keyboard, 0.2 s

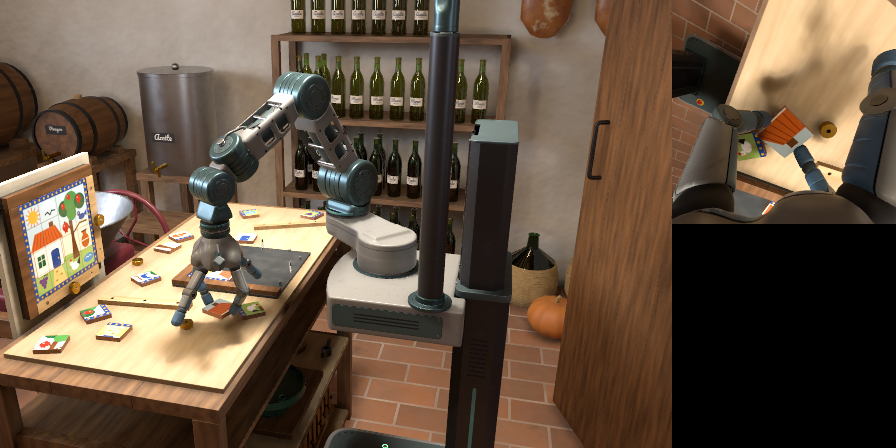R -247 620 1174, 0 100 0, -85 0 52, 49, tips 0 -36 158, 126 0 136, 0 33 157, -126 0 136. Base. Camera 1510, 0 35 94, 100 0 0

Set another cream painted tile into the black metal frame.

> d1 r3 w47 q3 x15
